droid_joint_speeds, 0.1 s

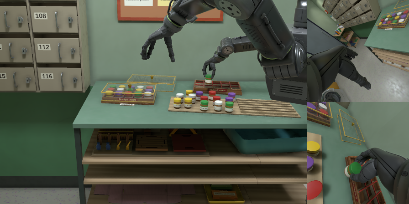R joints 64 78 -75 98 54 -54 53, 531 -459 116, 0 0 -100, 93 -37 0, 31, tips 12 17 104, 21 60 105, 5 61 105, -8 34 48, -18 34 44. L joints -15 129 30 125 95 -55 59, 462 235 349, 0 0 -100, -100 0 0, 81, tips 13 10 103, 18 -89 104, 3 -90 105, -11 -90 102, -24 -88 86. Torso joints 739. Base. Camera -62 1192 581, 47 -82 -34, -87 -50 1

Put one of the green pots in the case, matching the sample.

[-0.20, 0.45, -0.03, -0.12, 0.20, 0.31, -0.01, 0.80, 0.000, 0.000, 0.000, 0.000, 0.000, 0.000, 0.000, 0.000, 0.000, 0.000, 0.000, 0.000, 0.000, 0.000, 0.000, -0.01, 0.00, 0.00, -0.01, 0.00, 0.00, 0.00, 0.00, 0.000, 0.000, 0.000, 0.000, 0.000, 0.000, 0.000, 0.000, 0.000, 0.000, 0.000, 0.000, 0.000, 0.000, 0.000, 0.000, 0.000, 0.000, 0.00]
